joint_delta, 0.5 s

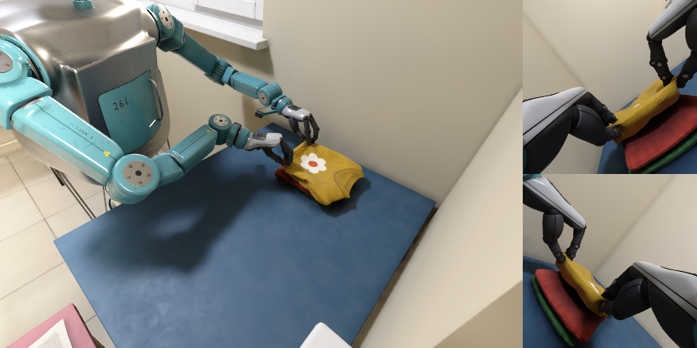R joints 59 1 -82 85 -23 -71 86, 573 107 91, 57 15 -81, 81 9 59, 1, tips 16 36 125, 21 52 126, 5 53 125. L joints 30 46 -31 98 40 -20 14, 615 239 91, 52 -28 -81, -76 27 -59, 2, tips 15 -36 125, 22 -53 126, 2 -53 125. Torso joints 254. Base. Camera 711 -536 598, -24 72 -65, 94 34 3

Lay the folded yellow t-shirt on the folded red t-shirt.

R478495488494474498515499t504535482i497474487m500490495 L468506505501493527498498t504464482i496527486m502510494
